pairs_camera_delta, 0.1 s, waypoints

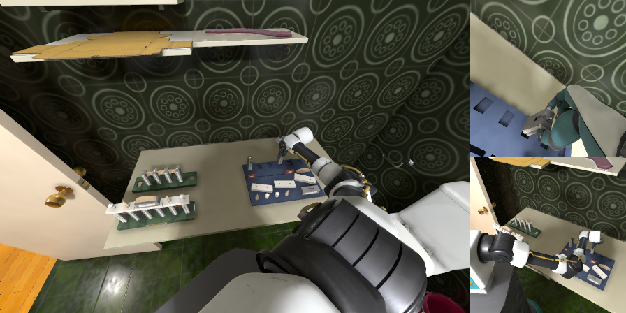R 276 -27 916, 0 69 72, -13 -71 69, 20, tips 15 22 124, 15 70 125, 6 43 67, -10 40 60, -21 40 54. Base. Head -38 46. Camera 764, 0 -69 -72

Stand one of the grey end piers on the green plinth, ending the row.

position x=-65 y=-28 z=+10 rotation rx=+0.0 ry=-0.4 rz=-0.3 grip=-15 thumb thumb_x=+1 thumb_y=+17 thumb_z=-3 index index_x=+2 index_y=-17 index_z=-4 middle middle_x=+0 middle_y=+0 middle_z=-2 ring ring_x=-1 ring_y=+1 ring_z=-3 little little_x=+0 little_y=+1 little_z=-3 | base forward=+0 left=+0 turn_left=+0.0 | head pan=+0.5 tilt=+0.0
